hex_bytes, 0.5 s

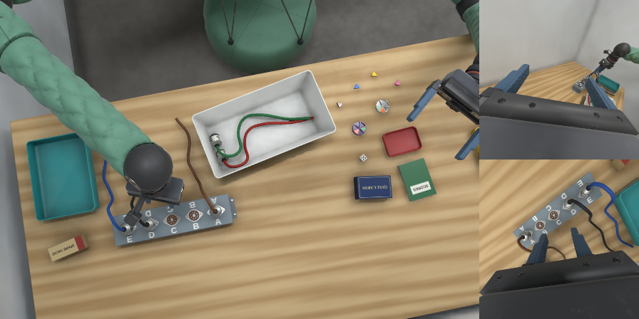R -185 923 8, -8 95 -29, -98 -2 20, 45. L 389 761 136, -63 7 -77, -77 -3 63, 110. Camera 1105, 0 99 11, 100 0 0

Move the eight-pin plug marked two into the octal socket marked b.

A5998E92896479A414966800800800800800800000
